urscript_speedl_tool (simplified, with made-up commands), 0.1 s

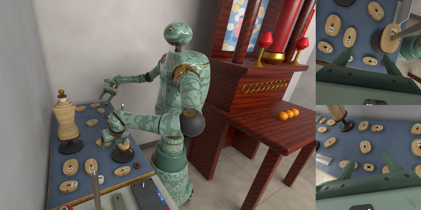R -393 538 1193, -41 65 -64, -84 0 54, 82. L -178 524 635, -23 91 34, 85 2 52, 89. Base. Camera 1485, 3 42 91, 100 -8 0

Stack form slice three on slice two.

right: speedl(in_tool([0.000, 0.000, 0.000, 0.00, 0.00, 0.00]), a=5)
right: rq_move(64)
left: speedl(in_tool([0.000, 0.000, 0.000, 0.00, 0.00, 0.00]), a=5)
left: rq_move(48)
set_base([0.110, -0.046, -0.38])
